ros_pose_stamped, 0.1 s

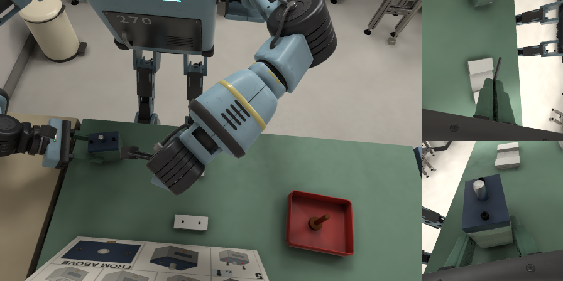R 452 -104 31, -19 80 -56, 97 23 0, 48. L 493 102 119, -46 -14 -87, -85 34 40, 3. Base. Camera 769 176 740, -46 1 -89, -7 100 5
right_pose: {position: {x: 0.4516, y: -0.1044, z: 0.0306}, orientation: {x: -0.547, y: -0.695, z: -0.291, w: 0.365}}
right_gripper: {position: 0.0480}
left_pose: {position: {x: 0.4928, y: 0.1018, z: 0.1192}, orientation: {x: 0.569, y: -0.783, z: -0.084, w: 0.236}}
left_gripper: {position: 0.0032}
base: {forward: 0.0000, left: 0.0000, turn_left: 0.000}

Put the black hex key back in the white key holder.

right_pose: {position: {x: 0.4513, y: -0.1063, z: 0.0268}, orientation: {x: -0.548, y: -0.697, z: -0.287, w: 0.362}}
right_gripper: {position: 0.0380}
left_pose: {position: {x: 0.4939, y: 0.1256, z: 0.0905}, orientation: {x: 0.676, y: -0.700, z: -0.156, w: 0.170}}
left_gripper: {position: 0.0003}
